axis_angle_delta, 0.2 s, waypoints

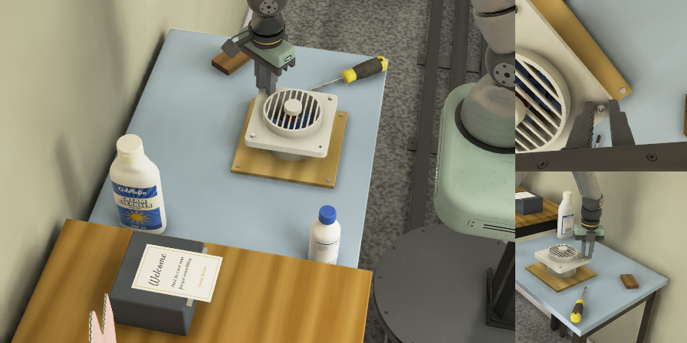R 495 -22 825, 0 0 -100, 83 -55 0, 17. Camera 278 1111 1932, 13 -63 -77, -98 -20 0

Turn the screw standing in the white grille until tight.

rotation: 0.00 0.00 1.00 26.5
